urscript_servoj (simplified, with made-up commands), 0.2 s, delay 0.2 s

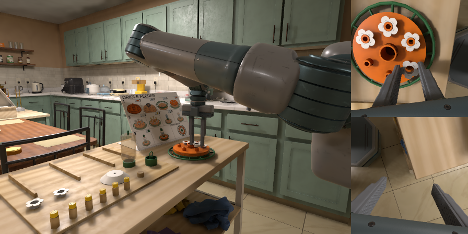R joints 106 59 -93 101 -71 89 -41, 586 -336 1008, 3 23 -97, 99 -11 0, 97. L joints 108 19 -114 98 -74 71 13, 599 52 890, 0 1 -100, -86 -51 0, 36. Torso joints 619. Base. Camera -90 626 1154, 82 -55 -17, -56 -83 0
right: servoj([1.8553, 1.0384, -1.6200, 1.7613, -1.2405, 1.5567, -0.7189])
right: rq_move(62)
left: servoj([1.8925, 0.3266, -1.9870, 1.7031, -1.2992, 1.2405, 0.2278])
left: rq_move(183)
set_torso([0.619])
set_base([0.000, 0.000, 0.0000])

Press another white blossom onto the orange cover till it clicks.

right: servoj([1.8548, 1.0377, -1.6203, 1.7600, -1.2406, 1.5566, -0.7198])
left: servoj([1.8770, 0.3250, -1.9940, 1.7005, -1.3138, 1.2294, 0.2296])
left: rq_move(202)
set_base([0.000, 0.000, -0.0005])
